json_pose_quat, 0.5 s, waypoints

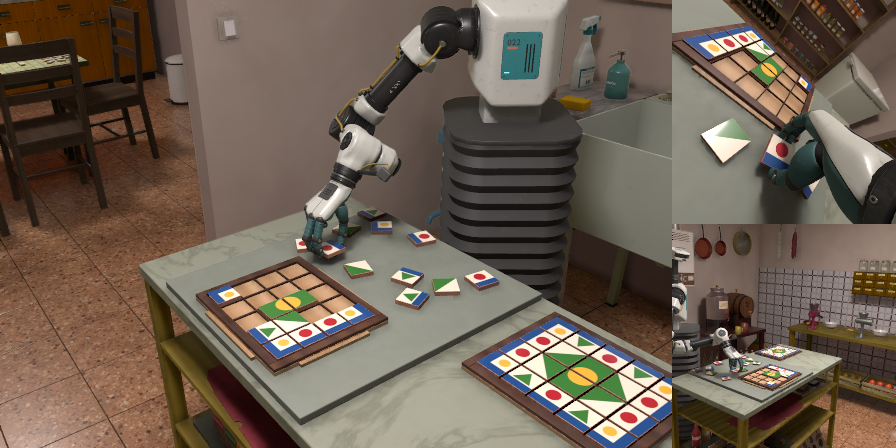R 373 -437 54, 0 0 -100, 69 -72 0, 46, tips 15 16 124, 24 76 126, 6 77 125, -10 40 60, -21 40 54. Base. Camera 1665 -304 751, -89 -8 -45, -7 100 -3
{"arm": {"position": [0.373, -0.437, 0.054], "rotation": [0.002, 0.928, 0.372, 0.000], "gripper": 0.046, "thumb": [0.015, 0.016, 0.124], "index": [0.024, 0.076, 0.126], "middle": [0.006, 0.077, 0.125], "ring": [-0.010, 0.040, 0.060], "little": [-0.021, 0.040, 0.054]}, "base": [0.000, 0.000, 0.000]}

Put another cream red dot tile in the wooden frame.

{"arm": {"position": [0.411, -0.452, 0.077], "rotation": [0.001, 0.848, 0.529, 0.000], "gripper": 0.031, "thumb": [0.016, 0.028, 0.123], "index": [0.024, 0.070, 0.125], "middle": [0.006, 0.071, 0.124], "ring": [-0.010, 0.041, 0.057], "little": [-0.021, 0.040, 0.052]}}
